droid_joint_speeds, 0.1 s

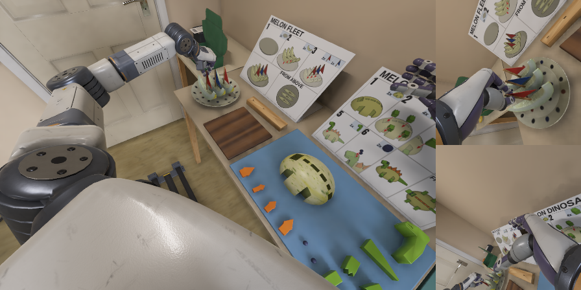R joints 36 46 -22 117 -127 34 -83, 601 -141 349, 30 95 -4, 95 -30 3, 96, tips 15 -12 123, 21 106 124, 4 106 125, -13 107 122, -28 104 102. L joints 62 63 -57 83 66 -52 -11, 664 438 130, 20 25 -95, -90 43 -8, 0, tips 15 -38 125, 16 -53 126, 6 -44 72, -10 -40 64, -21 -39 58. Torso joints 619. Base. Camera 111 37 558, 48 30 -83, 53 -85 0

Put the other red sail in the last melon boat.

[0.00, 0.00, 0.00, 0.00, 0.00, 0.00, 0.00, 0.00, 0.000, 0.000, 0.000, 0.000, 0.000, 0.000, 0.000, 0.000, 0.000, 0.000, 0.000, 0.000, 0.000, 0.000, 0.000, -0.05, -0.01, -0.01, -0.01, -0.03, 0.06, 0.01, 1.00, 0.000, 0.000, 0.000, 0.000, 0.000, 0.000, 0.000, 0.000, 0.000, 0.000, 0.000, 0.000, 0.000, 0.000, 0.000, 0.000, 0.000, 0.000, 0.00]
